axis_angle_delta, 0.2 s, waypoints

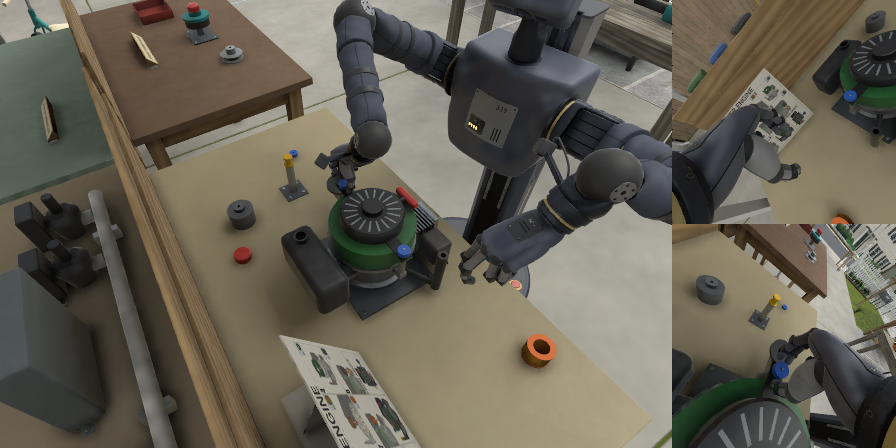R 500 -114 955, 0 0 -100, -22 -98 0, 32, tips 15 23 124, 24 70 125, 6 71 125, -10 41 62, -22 40 56. L 521 300 1072, 0 0 -100, -91 42 0, 58, tips 15 -10 125, 24 -83 126, 6 -83 125, -10 -40 66, -22 -39 60. Base. Camera 932 450 1639, -37 -53 -76, -78 62 -4

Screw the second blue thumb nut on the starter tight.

right position: 0.0 -0.1 0.2; rotation: 0.00 0.00 1.00 18.5; gripper: 3.3; thumb: 0.0 0.0 0.0; index: 0.0 0.0 0.0; middle: 0.0 0.0 0.0; ring: 0.0 0.0 0.2; little: 0.0 0.0 0.1
left position: 0.0 0.0 0.0; thumb: 0.0 0.0 0.0; index: 0.0 0.0 0.0; middle: 0.0 -0.1 0.0; ring: 0.0 0.0 0.0; little: 0.0 0.0 0.0
